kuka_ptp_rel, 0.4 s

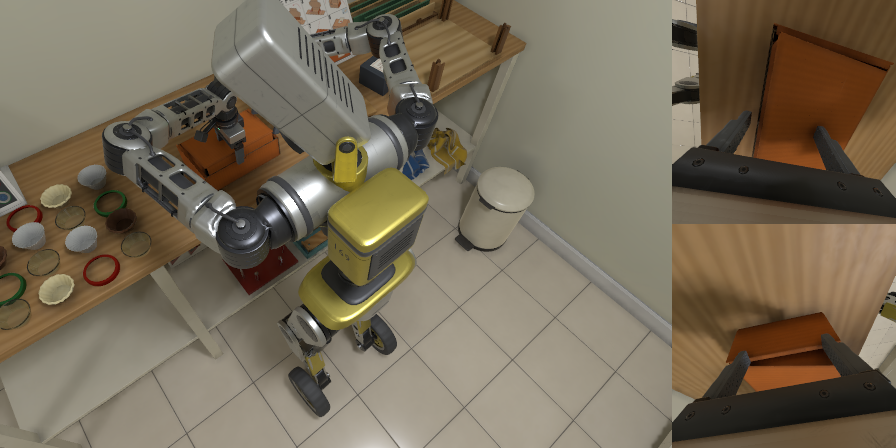R joints 95 36 -110 83 112 -59 -51, 510 -126 85, 1 36 -93, -100 1 -1, 100. L joints 99 15 -109 91 90 -71 -16, 472 24 96, 15 -1 -99, 99 -3 15, 87. Torso joints 451. Base. Camera -356 372 1007, 40 -37 -84, -66 -75 2

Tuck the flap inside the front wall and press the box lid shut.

R: PTP_REL {A1 8.69, A2 10.30, A3 -2.66, A4 14.24, A5 -10.67, A6 2.29, A7 8.15}
R: GRIP(42.7)
L: PTP_REL {A1 -1.25, A2 -0.93, A3 -2.41, A4 -0.40, A5 -1.22, A6 2.28, A7 0.90}
L: GRIP(86.9)
SET_torso({t1 2.6})
